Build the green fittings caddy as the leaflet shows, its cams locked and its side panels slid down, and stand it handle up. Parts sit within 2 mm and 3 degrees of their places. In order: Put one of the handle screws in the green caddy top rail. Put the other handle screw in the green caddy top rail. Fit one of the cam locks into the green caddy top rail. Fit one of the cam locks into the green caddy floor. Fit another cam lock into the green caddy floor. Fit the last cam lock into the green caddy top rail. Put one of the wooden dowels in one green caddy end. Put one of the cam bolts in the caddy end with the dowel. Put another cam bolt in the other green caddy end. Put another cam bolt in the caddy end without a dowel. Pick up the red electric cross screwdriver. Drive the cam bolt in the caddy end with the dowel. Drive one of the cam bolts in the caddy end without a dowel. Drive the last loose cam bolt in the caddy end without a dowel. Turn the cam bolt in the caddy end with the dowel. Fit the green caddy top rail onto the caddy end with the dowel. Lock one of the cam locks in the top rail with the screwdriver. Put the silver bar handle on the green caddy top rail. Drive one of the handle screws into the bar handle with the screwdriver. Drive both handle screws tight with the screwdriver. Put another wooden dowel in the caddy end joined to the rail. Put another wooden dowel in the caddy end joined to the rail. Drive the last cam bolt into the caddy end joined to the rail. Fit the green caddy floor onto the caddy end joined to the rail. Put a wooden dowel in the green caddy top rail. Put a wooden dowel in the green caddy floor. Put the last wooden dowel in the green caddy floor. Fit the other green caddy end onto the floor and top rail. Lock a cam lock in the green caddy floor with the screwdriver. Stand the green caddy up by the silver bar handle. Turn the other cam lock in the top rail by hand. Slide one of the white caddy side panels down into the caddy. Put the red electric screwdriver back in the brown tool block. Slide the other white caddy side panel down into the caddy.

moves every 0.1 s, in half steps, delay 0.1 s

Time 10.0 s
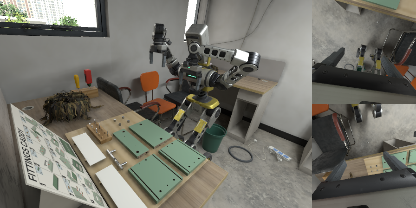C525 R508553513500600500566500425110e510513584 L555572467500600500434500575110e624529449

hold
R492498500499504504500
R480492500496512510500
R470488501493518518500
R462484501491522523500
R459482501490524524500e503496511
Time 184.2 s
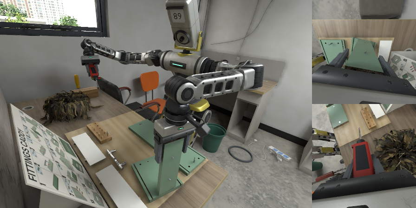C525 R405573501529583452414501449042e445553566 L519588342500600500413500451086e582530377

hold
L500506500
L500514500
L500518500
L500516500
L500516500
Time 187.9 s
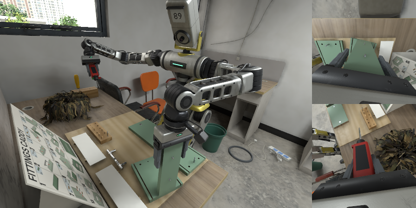C525 R405573502529583452414501449042e445553566 L518593342499600499413499452086e582533376

L501552499
L494552494
L494552494
hold
L501554499
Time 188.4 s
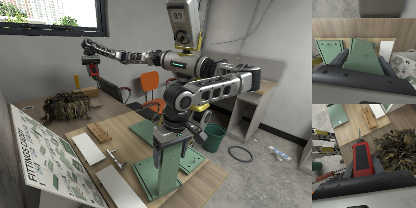C525 R406573502529583452414501449042e445553566 L518593342500600500413499451086e580533376

L506554500
hold
hold
hold
L500524497
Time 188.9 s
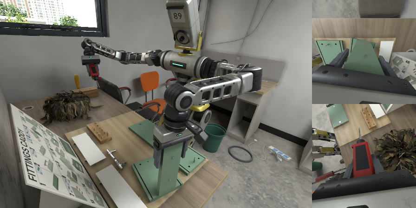C525 R406573502529583452414501449042e445553566 L518593342499600499413499452086e581533376

L503536500
hold
L503532500501500499460
L503530500501500499460
L503530500501500499460
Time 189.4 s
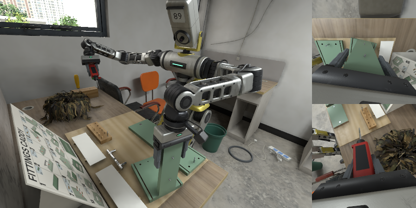C525 R405573502529583452414501449042e445553566 L518593342499600500413499451081e581533376

L501530499501500499490
L501530499500500497490
L503530500500500497490
hold
hold
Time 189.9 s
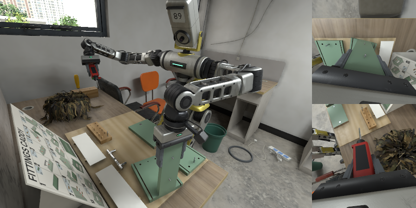C525 R405573502529583452414501449042e445553566 L518593342499600499413499451070e582533376

hold
hold
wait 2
R520502475503502497500
R543504452507502493500
R563506433509502489500
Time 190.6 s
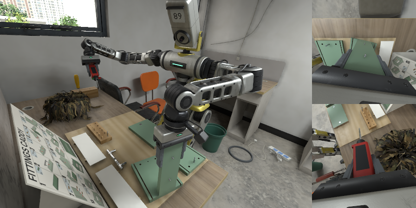C525 R407573500529583453413502450042e445553566 L518593342499600499413499452070e582533376

R572506424509504486500
R576508420509504486500
R574506419509504486500
R574508419509502486500
R574508419509502486500
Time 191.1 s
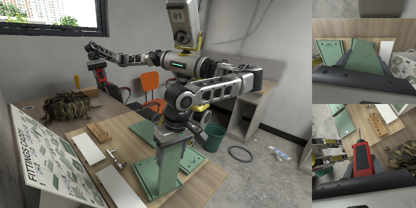C525 R426576481537583459413516454042e442558558 L518593342499600499413499452070e582533376

R576508420510504485500
R576506420509504486500
R574508419507504487500
R573510417507504487500
R573514417506502489500
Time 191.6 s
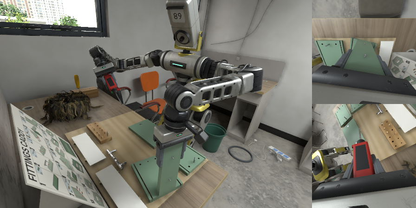C525 R447578460546581465414531458042e439565541 L518593342499600499413499452070e582533376

R573516417504502490500
R572520419503504492500
R569522419502504490500
R567526417500504492500
R566528416497504494500
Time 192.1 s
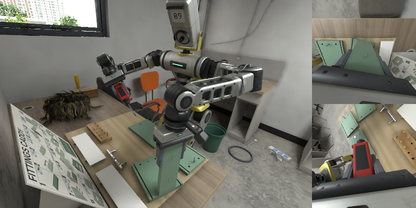C525 R467583438553578467417540462042e440570521 L518593342499600499413499452070e582533376

R566532416494504494500
R565534417493504496500
R563536416493504496500
R562538417493504499500
R560540419490504498500
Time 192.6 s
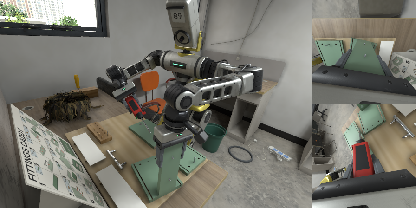C525 R485591416555574462417543463042e447576503 L518593342499600499413499452070e582533376

R557544419487504498500
R549554421482504504500
R536564428473502510500
R518566446469500514500
R500564466467500515500
